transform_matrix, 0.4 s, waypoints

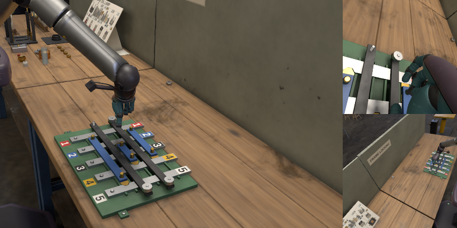R 424 -334 88, -3 1 -100, 35 94 0, 24, tips 17 20 107, 17 75 108, 7 44 74, -10 40 66, -22 39 60. Base. Camera -18 -1391 702, 47 76 -45, 86 -50 5
matrix: -0.937 0.348 -0.030 0.424 0.348 0.937 0.011 -0.334 0.032 0.000 -1.000 0.088; gripper: 0.024; thumb: 0.017 0.020 0.107; index: 0.017 0.075 0.108; middle: 0.007 0.044 0.074; ring: -0.010 0.040 0.066; little: -0.022 0.039 0.060
base: 0.000 0.000 0.000

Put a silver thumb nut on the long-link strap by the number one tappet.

matrix: -0.683 0.725 -0.087 0.512 0.719 0.688 0.093 -0.252 0.128 0.001 -0.992 0.088; thumb: 0.016 0.020 0.107; middle: 0.007 0.044 0.073
